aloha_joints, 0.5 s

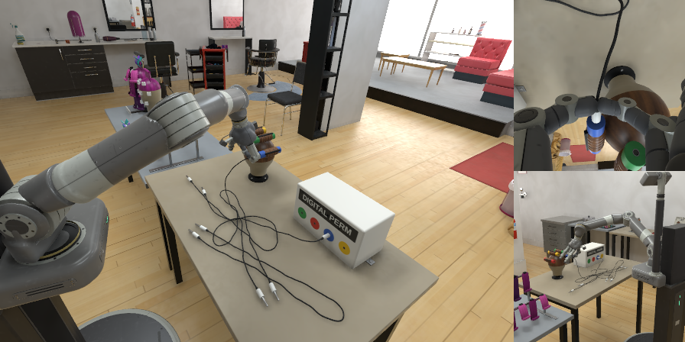R joints 14 59 71 84 -88 73 -57, 691 315 177, 28 14 -95, -21 97 9, 0, tips 0 -14 158, 30 112 167, 0 7 160, -30 111 167. Torso joints 710. Camera 346 -621 724, 32 79 -52, 93 -36 3
[0.251, 1.027, 1.244, 1.473, -1.534, 1.279, -0.992, 0.00, 0.000, -0.014, 0.158, 0.030, 0.112, 0.167, 0.000, 0.007, 0.160, -0.030, 0.111, 0.167, 0.710]

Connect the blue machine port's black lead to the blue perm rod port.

[0.241, 1.053, 1.245, 1.419, -1.516, 1.277, -1.112, 0.00, 0.000, -0.004, 0.152, 0.030, 0.108, 0.169, 0.000, -0.008, 0.150, -0.030, 0.108, 0.170, 0.710]
